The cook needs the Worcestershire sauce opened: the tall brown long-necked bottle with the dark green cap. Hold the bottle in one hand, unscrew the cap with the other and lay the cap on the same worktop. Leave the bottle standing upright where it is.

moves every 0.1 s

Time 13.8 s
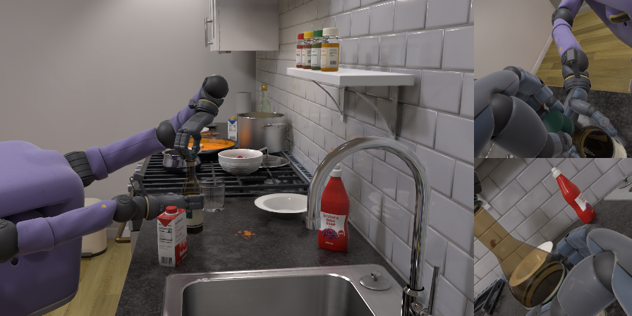C512 R466598567542516589590500457054t517504606i526574607m507574607e369598491 L467566567500600500555500583020t517477605i526442606m507442606e443563630

Rt502530497i500482496m500493499
Rt503538493i500475493m500488498
Rm500488498
Rt503538490i500472492m500484497
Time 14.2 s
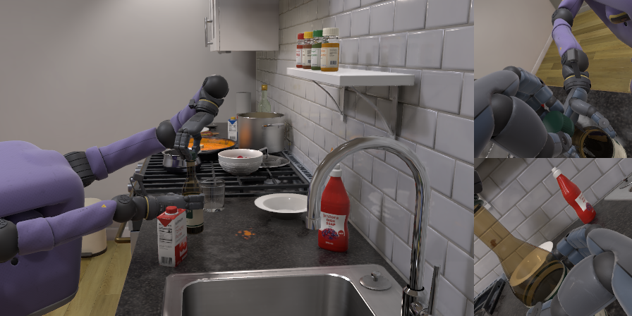C512 R466598567542516589590500457050t517507606i526573607m507573607e369598491 L467566567500600500555500583020t517477605i526442606m507442606e444563630

L498500501
hold
hold
L498500500500496500500
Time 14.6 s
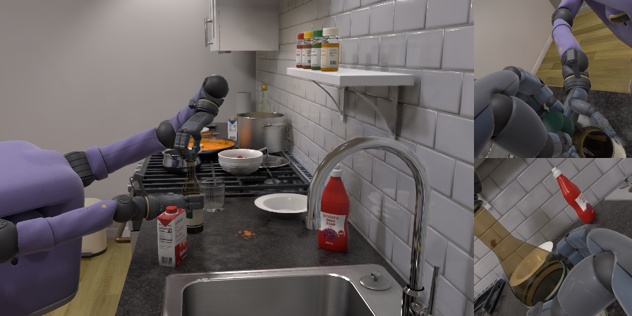C512 R466598567542516589590500457050t517507606i526573607m507573607e369598491 L467566567500600500555500584020t517477605i526442606m507442606e443563630

L498500500500490500500
Rt503537491i500474492m500485497 L498500501500483500500
Rt502535492i500475493m500486498 L498500500500477500500
Rt502534492i500476493 L498500500501471500500
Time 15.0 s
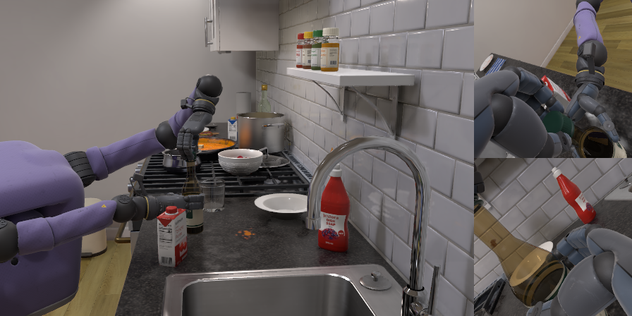C512 R466598567542516589590500457050t517507606i526573607m507573607e369598491 L467566567500600500529500596020t517477605i526442606m507442606e442564635

Rt502533493i500476494m500487498 L498500500501466500500e491501519
Rt502532493i500477494 L498500500500464500500
Rm500488498 L498500501500464500500
L499500500501464500500
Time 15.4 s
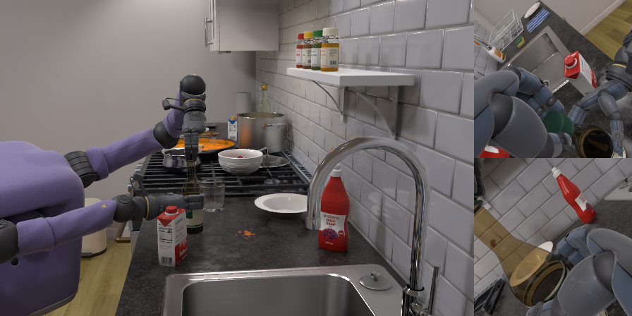C512 R466598567542516589590500457050t517507606i526572607m507573607e369598491 L467566567500600500477500597020t517477605i526442606m507442606e438565642

L499500500501463500500
Rt501531494i500478494 L498500500500463499500
L498500501500464499500
Rt501530494i500478495 L499500501501466500500e499492497
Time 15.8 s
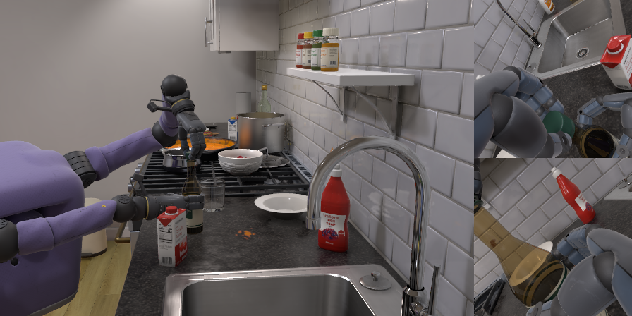C512 R466598567542516589590500457050t517507606i526572607m507573607e369598491 L467566567500600500430500571020t517477605i526442606m507442606e437565644

L499500500501469500500
L498500500501473500500
L498500501501478500500
L499500501501483500500
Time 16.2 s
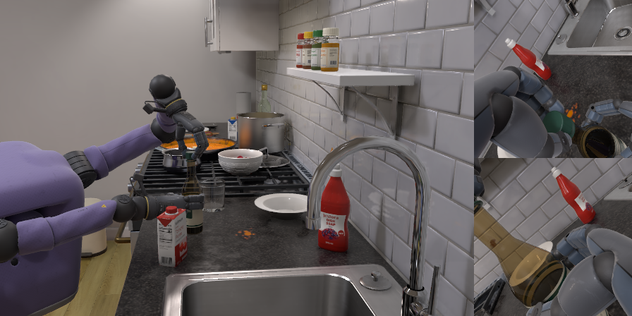C512 R466598567542516589590500457050t517507606i526572607m507572607e369598491 L467566567500600500409500541020t517477605i526442606m507442606e437561642

Rt501532494 L499500500500488500500t501474490i500519492m500510497
L498500500500494500500t500491498i500507498m500503499
Lt500501500i500499500m500499500
Lt500503500i500497500m500497500
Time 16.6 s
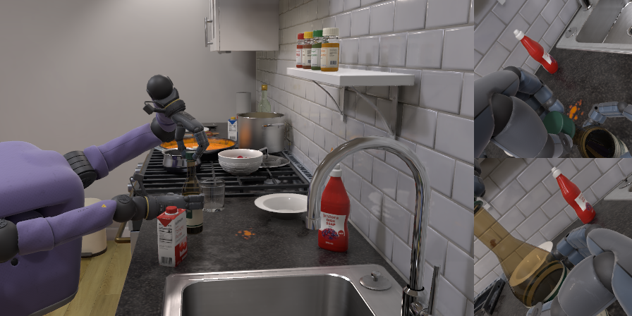C512 R466598567542516589590500457050t517507606i526572607m507572607e369598491 L467565567500600500406500534023t517479605i526440606m507440606e437560640

Lt500504500i500495500m500495500
Lt500511500i500489500m500489500
Li500489500m500489500
L498498500500507500500t500507500i500495500m500495500
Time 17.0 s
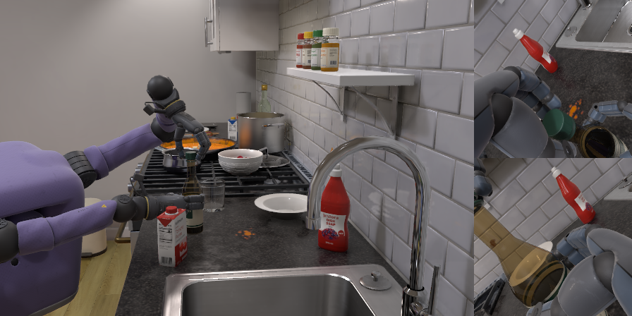C512 R466598567542516589590500457050t517507606i526572607m507572607e369598491 L467566567500600500406500535043t517488605i526430606m507430606e437560640

L498498500500516500500t499502500
L498499500500528500500e498508509
L499499500500536500500
L499498500499540500500
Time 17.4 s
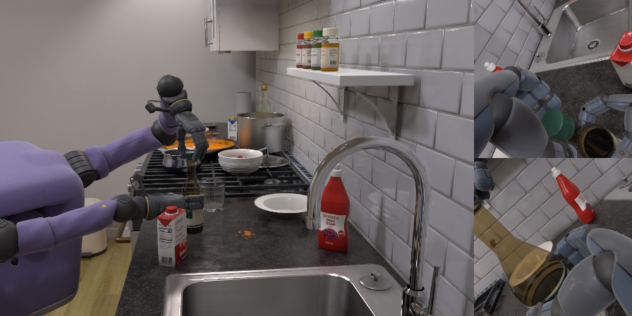C512 R466598567542516589590500457050t517507606i526572607m507572607e369598491 L467566567500600501431499572043t517489605i526431606m507431606e437563644

L498498499499541501500
L498498500500541500500
L498498500500540500500
L498498500500540500500e506498488
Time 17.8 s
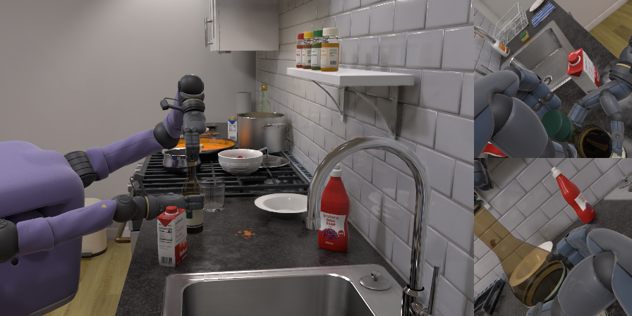C512 R466598567542516589590500457050t517507606i526572607m507572607e369598491 L467566567499600501485499599043t517489605i526431606m507431606e438566642

L498499500499541500500
L499498500499541500500
L499499500500539500500t500493500i500506500m500506500
L498499499500531500500t500487500i500512500m500512500e508494477
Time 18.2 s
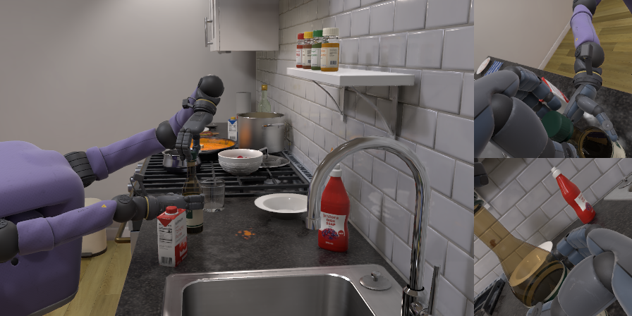C512 R466598567542516589590500457050t517507606i526572607m507572607e369598491 L467566567499600500543500590038t516486605i526433606m507433606e442564634

L498498500500522500500i500512500m500512500
L498498500500511499500t500489500i500511500m500511500
L498499500t501497499i500502499m500500499
Lt501485496i500509496m500503498
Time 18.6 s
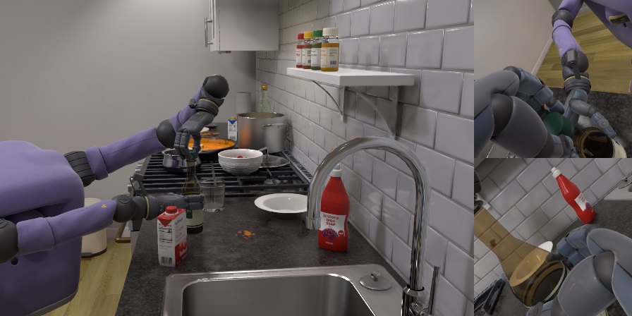C512 R466598567542516589590500457050t517507606i526572607m507572607e368598491 L467566567500600500556500583024t517480606i526441607m507441607e443562630

Lt503473489i500517491m500508496
Lt503470487i500521490m500511496
Lt503468486i500524489m500513495
Lt501472489i500522491m500512497
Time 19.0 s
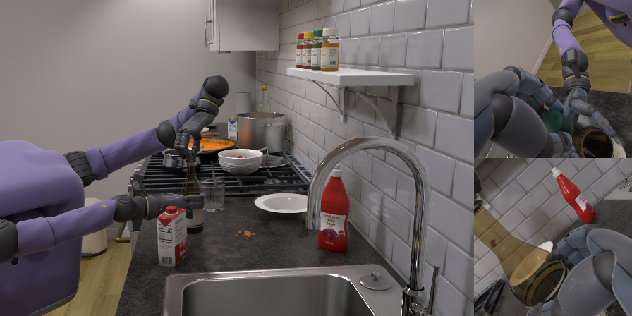C512 R466598567542516589590500457050t517507606i526572607m507572607e368598491 L467566567500600500555500583020t518477605i526441606m507441606e443563630

Lt501477492i500519493m500510497
Li500518493
Lt501476491
L498499500500499500500
L498499500500494500500
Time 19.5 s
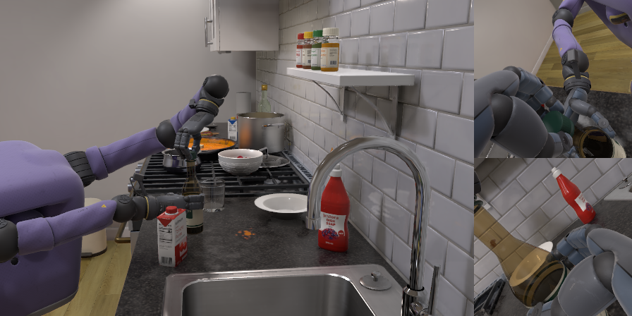C512 R466598567542516589590500457050t517507606i526572607m507572607e368598491 L467566567500600500555500584020t518477605i526442606m507442606e443563630

L498498500501487500500
L498498500501478500500t501472489i500520491m500511496
L498499500500471499500t500473489
L498499500500466499500t500474490i500519492e491504521
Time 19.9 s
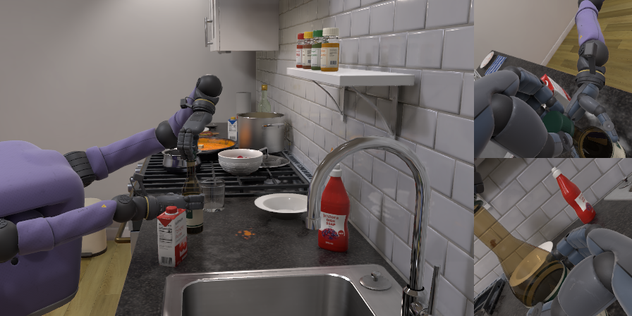C512 R466598567542516589590500457050t517507606i526572607m507572607e369598491 L467566567500600500527500596020t518477605i526442606m507442606e441564636

L498499500500463500500t501470488i500521491m500512496
L498499500500462500500t502467485i500524489m500513495
L499499500501462500500t502466484i500525488m500514495
L499499500501462500500
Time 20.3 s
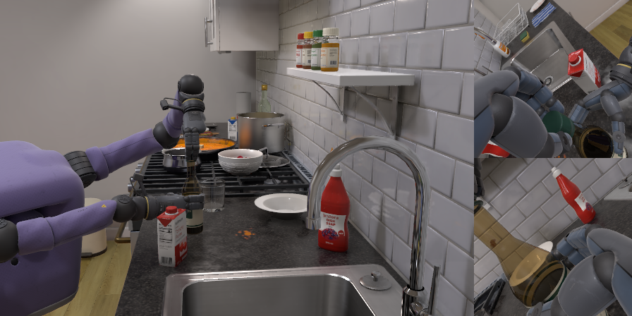C512 R466598567542516589590500457050t517507606i526572607m507572607e369598491 L467566567500600500471500596020t518477605i526442606m507442606e438565643

L498499500500462500500e495495505
L498499500500462499500
L499499500501463500500
L499499500501466500500t501469487i500522490m500512496
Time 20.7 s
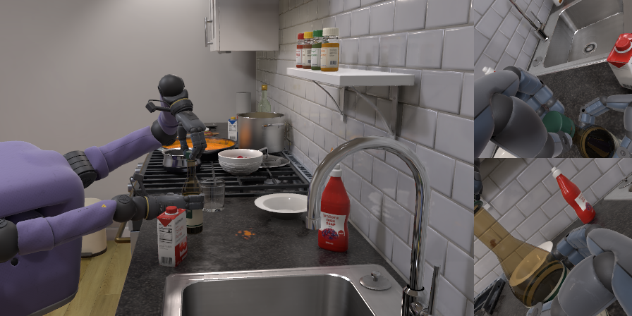C512 R466598567542516589590500457050t517507606i526572607m507572607e369598491 L467565567500600500424500565020t518477605i526442606m507442606e436563644

L498499500500472500500t501466484i500524488m500514495
L498499500500479500500
L498499500501485500500t501473490i500519492m500511497
L498499500500492500500t500490498i500507498m500504499
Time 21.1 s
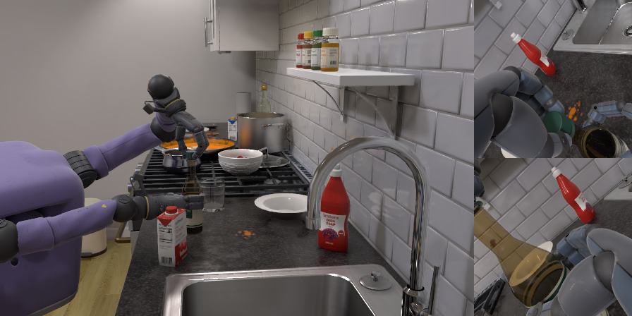C512 R466598567542516589590500457050t517507606i526572607m507572607e369598491 L467565567500600500406500535020t517477605i526442606m507442606e437559641

L498499500500498500500t500501500i500499500m500499500
Lt500503500i500497500m500497500
Lt500504500i500495500m500495500
Lt500511500i500488500m500488500
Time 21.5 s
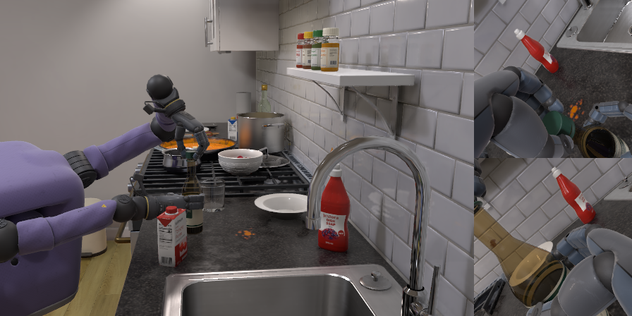C512 R466598567542516589590500457050t517507606i526572607m507572607e369598491 L467565567500600500406500533026t518480605i526439606m507439606e437559640

L498499500500501500500t499511500i500490500m500489500
L498498500500508500500t499507500i500495500m500495500
L498498500500516500500t499502500
L498498500500527500500t500499500e498508509
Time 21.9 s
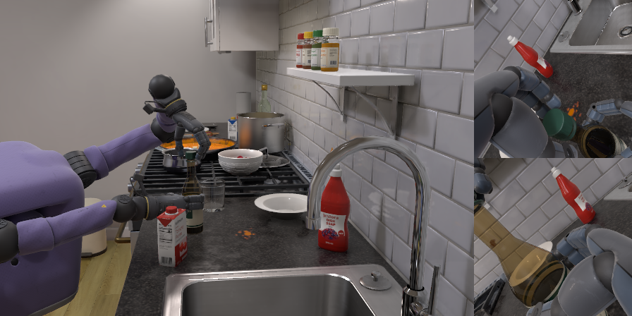C512 R466598567542516589590500457050t517507606i526572607m507572607e369598491 L467566567500600501411500545044t517490605i526430606m507430606e437561642

L499498500499536501500
L498498499499540501500
L498499499500541500500
L498499500500541500500
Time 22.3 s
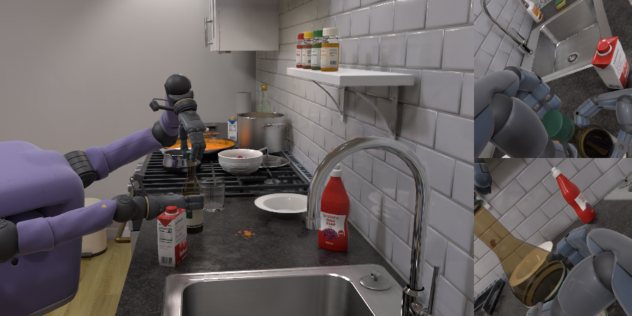C512 R466598567542516589590500457050t517507606i526572607m507572607e369598491 L467566567499600501449499586042t517489605i526431606m507431606e437565644

L499498500499540500500e505500492
L499498500499541500500
L498498500500541500500
L498499500500541500500
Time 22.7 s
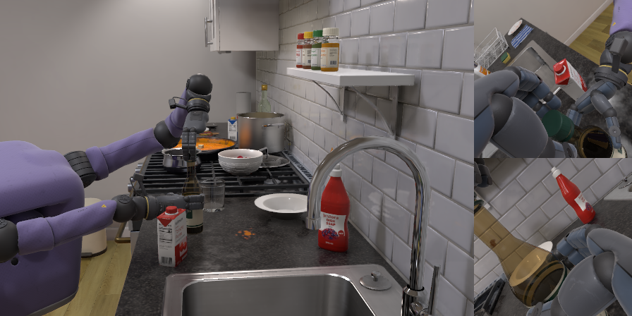C512 R466598567542516589590500457050t517507606i526572607m507572607e369598491 L467565567499600501509500600042t517489605i526431606m507431606e440564639

L498499500499539500500t500494500i500506500m500506500
L498498500499531500500t500488500i500512500m500512500e507492478
L498498500500521499500i500512500m500512500
L498498500500511499500t500490500i500511500m500511500
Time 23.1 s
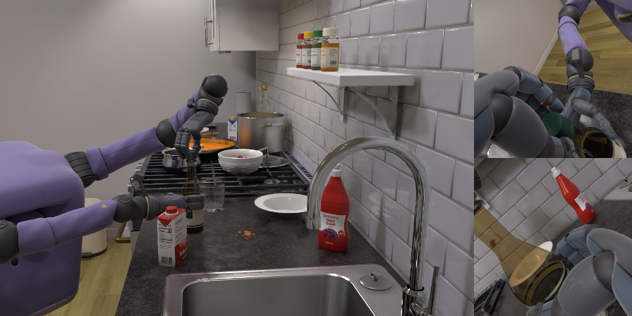C512 R466598567542516589590500457050t517507606i526572607m507572607e369598491 L467565567500600500553500585025t517480606i526440607m507440607e443562631

Lt500498500i500505500m500499500
Lt500500499i500501499m500501499
Lt501485496i500510496m500506498
Lt502472490i500520491m500512496
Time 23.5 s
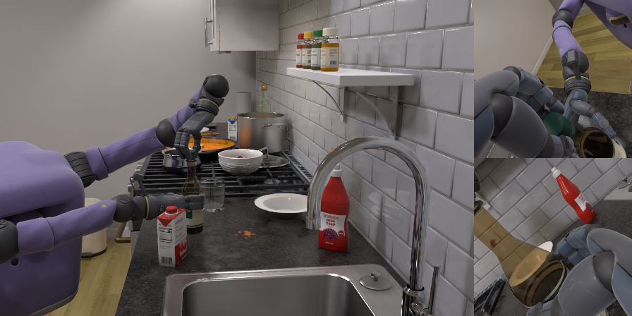C512 R466598567542516589590500457050t517507606i526572607m507572607e369598491 L467565567500600500555500583023t517480605i526441607m507441607e443562630

L498499500501499500500t504463483i500526486m500515494
L498498500501493500500i500525487
L498498500500486500500t503464483i500526486m500515494
L498498501500478499500t502466485i500524488m500514495
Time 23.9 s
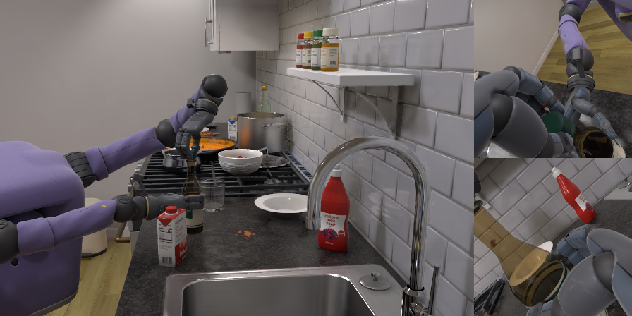C512 R466598567542516589590500457050t517507606i526572607m507572607e369598491 L467566567499600500546500589020t518478605i526443606m507443606e442562632

L498498500500471499500t501473489i500520491m500511496
L498499500500466499500t501472489
L498499500500463500500t501474491i500518492m500510497
L498499500501462500500t501473490i500519492m500511497e492501515
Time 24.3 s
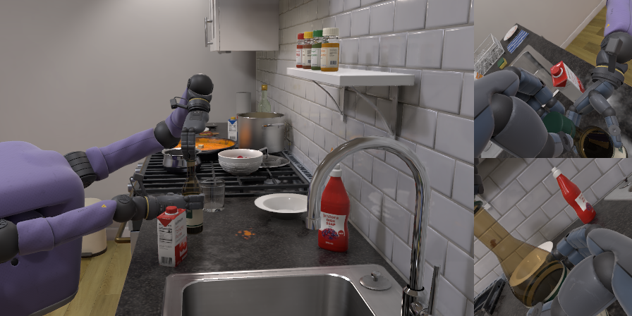C512 R466598567542516589590500457050t517507606i526572607m507572607e369598491 L467565567500600500499500600020t518478605i526443606m507443606e439565640

L499499500501462500500t501470488i500521490m500512496
L499499500500462500500t502467486i500523489m500513495
L498499500500462500500t502466485i500525488m500514495
L498499500501462500500
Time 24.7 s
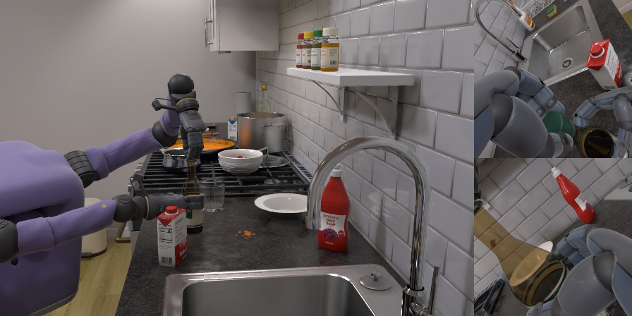C512 R466598567542516589590500457050t517507606i526572607m507572607e369598491 L467565567500600500444500583020t518478605i526443606m507443606e437564644

L498499500501463500500e499490496
L498499500500467499500
Rt500531494 L498498500500472499500
L499497500500479500500t500472489i500520491m500511496
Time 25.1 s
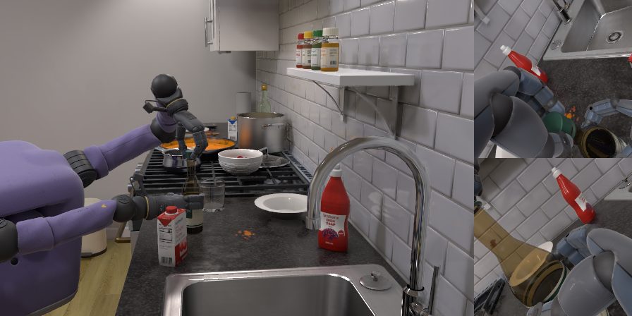C512 R466598567542516589590500457050t517507606i526572607m507572607e369598491 L467565567500600500411500546020t518478605i526443607m507443607e437560642

L498496500500485500500t500476492i500517493m500510497
L498494500500492500500
L498494500
hold
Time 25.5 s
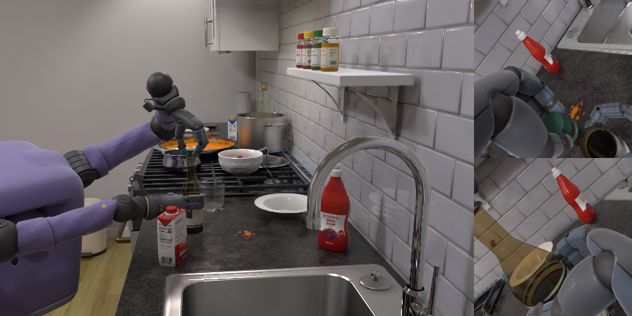C512 R466598567542516589590500457050t516507606i526572607m507572607e369598491 L467564567500600500406500533020t518479605i526443607m507443607e437558640

L498497500t499477492i500517493m500509497
hold
Lt500475491i500518492m500510496
hold
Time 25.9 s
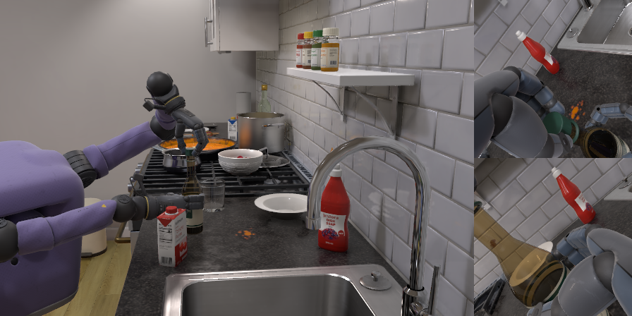C512 R466598567542516589590500457050t516507606i526572607m507572607e369598491 L467563567500600500406500534020t517479605i526443607m507443607e437558640

L498496500t500474490i500519491
L498493500
L499487500
Rt500524497i500483497m500491499 L500482499500501500500e498489494
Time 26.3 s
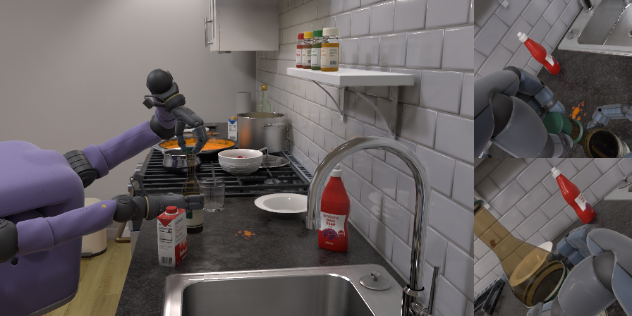C512 R466598567542516589590500457050t516507606i526572607m507572607e369598491 L467561567500600500406500534020t517479605i526443607m507443607e437557639

Rt500508500i500494500m500497500 L503484497500507500500
Rt500499500i500501500m500501500 L508490496500514500500
Rt500497500i500503500m500503500 L511496495500518500500
Rt500496500i500505500m500505500 L511499495500519500500
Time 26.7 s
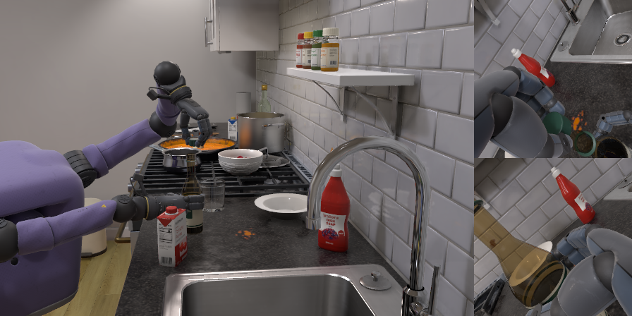C512 R466598567542516589590500457054t517504606i526574607m507574607e369598491 L471557566499600500413499550020t517479605i526443607m507443607e437555638

Rt500485498i500516499m500517499 L511501495500519500500
Rt500483497i500517499m500518499 L511502495499518500500
Rt500487498i500513500m500513500 L511502495499518500500
Rt500495499 L511502495500519499500
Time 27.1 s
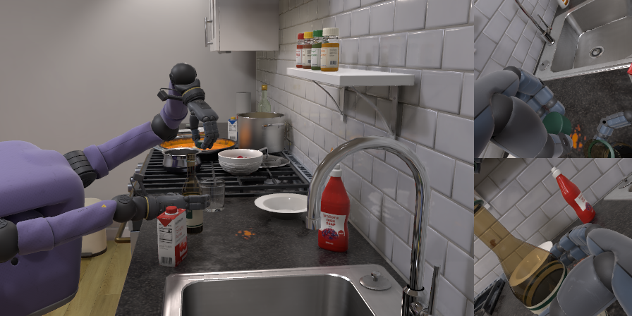C512 R466598567542516589590500457083t517489604i526591606m507591606e369598491 L476558564499600500431499572020t517479605i526443607m507443607e439558636

R497497497 L511502495500519499500
R494496493 L511502495500519500500t501470488i500521490m500512496
R490493487 L510503495500518500500t501468487i500522489m500513495e504498489
R486490483 L510503495500518500500t502465484i500525487m500514494
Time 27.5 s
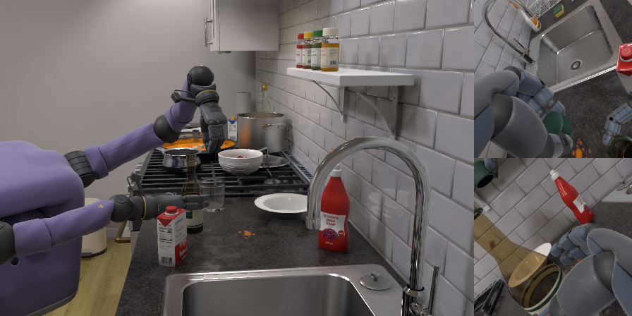C512 R464597564542516589590500457083t517488604i526592607m507592607e368598487 L482560561500600500454499589020t517479605i526443607m507443607e441558633

R481486481 L509504496500519500500t502464483i500526486
R477484483e491491472 L508506496499519500500
R473483487 L507507497499518500500
R470482492 L507509498500518500500
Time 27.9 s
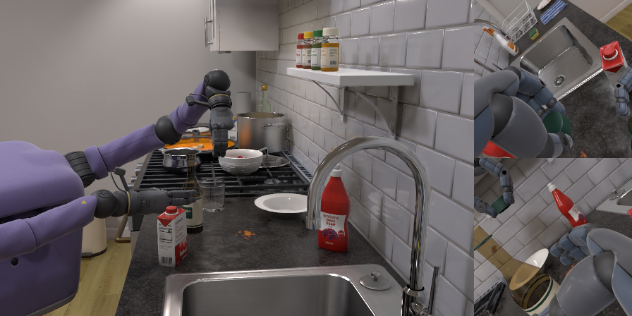C512 R455591557543516589590500457083t517489604i526592607m507592607e364595474 L487563560499600500481500598020t517478605i526443606m507443606e443559627

R470482495 L505511497500519500500t502466485i500525487
R471482496 L504513498499519500500
R473484497e492490484 L502516499499518500500t501467486i500523488m500513495
R476486497e493490487 L501519499499518500500t501468487
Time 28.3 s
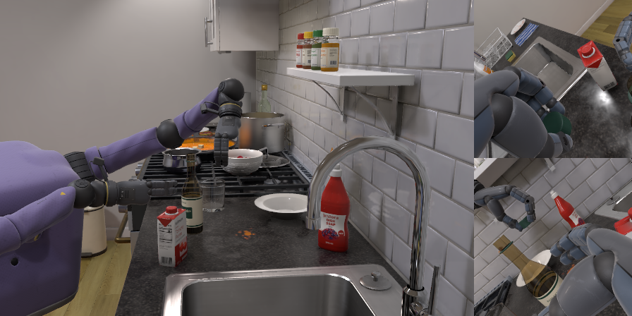C512 R443584555543516589590500457083t517488604i526592607m507592607e360592466 L489569559499600499509501600020t517478605i526443606m507443607e446562622

R483489498 L499521500499519500500i500523489
R490493499 L498522500499519500500t501469487i500522489
R495496499 L498522500499519500500m500512495
R497498500 L498522500499518500500
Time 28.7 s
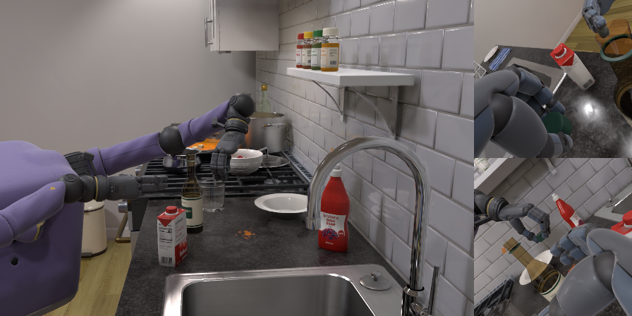C512 R438581554543516589590500457083t517488604i526592607m507592607e358590464 L490579559498600498537503593020t517478605i526443606m507443607e448566618

L498522500499518501500
L498523500499518501500
L498525500499519500500
L498528501499518500500
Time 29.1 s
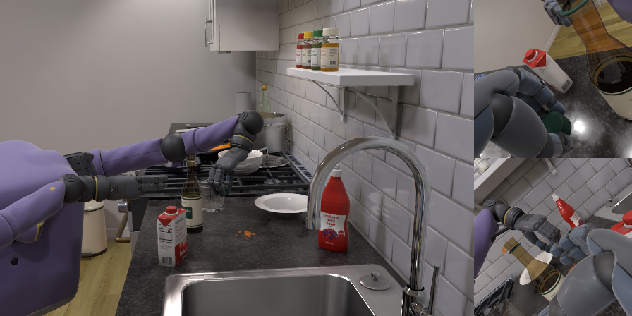C512 R438581554543516589590500457083t517488604i526592607m507592607e358590464 L490591558497600497561504579020t517478605i526443606m507443607e450571612

L498535500499516500500e504513488
L498540500500514500500e502515491
L498538500500508500500e502516496
L497531501500503500500
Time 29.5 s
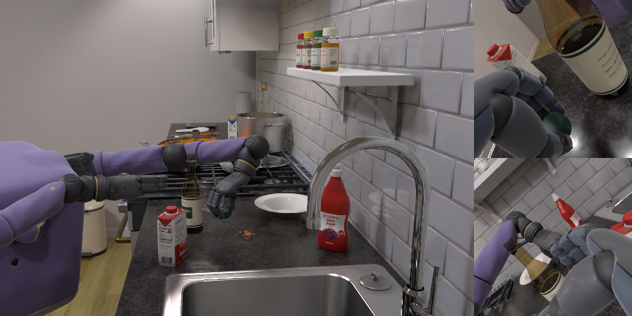C512 R438581554542516589590500457083t517488604i526592607m507592607e359590464 L490607558496600497576505565020t517478605i526443606m507443607e451577610

L497522501
L498515500
L498509500
L498504500
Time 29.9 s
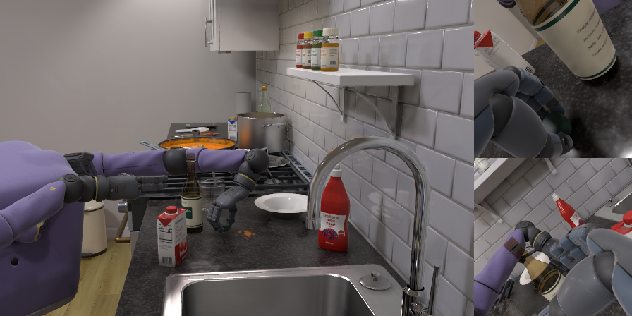C512 R438581554542516589590500457083t517488604i526592607m507592607e359591464 L490616559496600497576505565020t517478605i526443606m507443607e451581612

hold
hold
hold
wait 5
L498501501
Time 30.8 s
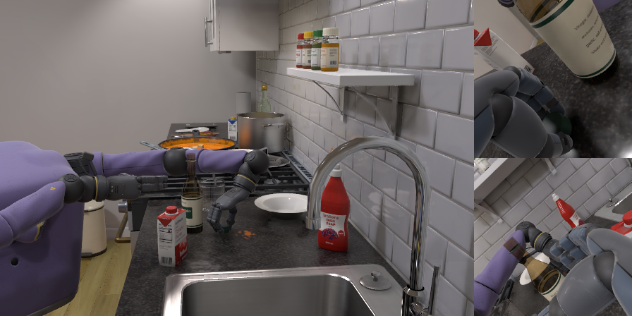C512 R438581554542516589590500457083t517488604i526592607m507592607e359591464 L490616559496600497576505565020t517478605i526443606m507443607e451581612

L498503501
L498504500
L498504500
L498504500
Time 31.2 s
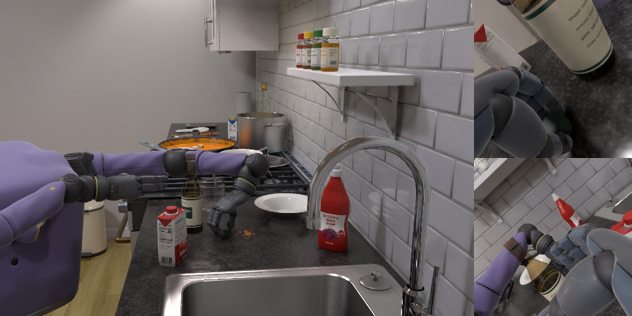C512 R438581554542516589590500457083t517488604i526592607m507592607e359591464 L490619559496600497576505565020t517478605i526443606m507443607e451583612

L498504500
L498498500
hold
hold
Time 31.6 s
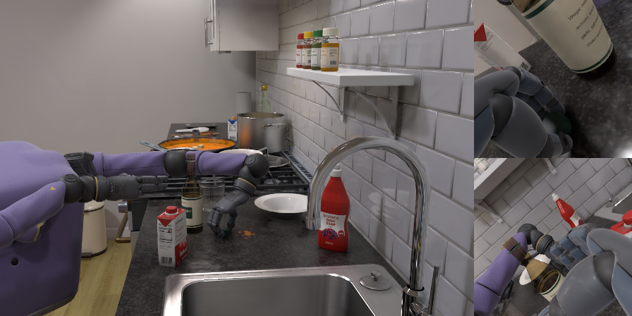C512 R438581554542516589590500457083t517488604i526592607m507592607e359591464 L490619559496600497576505565020t517478605i526443606m507443607e451583612

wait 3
Lt500479493i500515493m500508497
Lt500495499i500504499m500502499
Lt500502500i500498500m500498500
Lt500503500i500496500m500496500
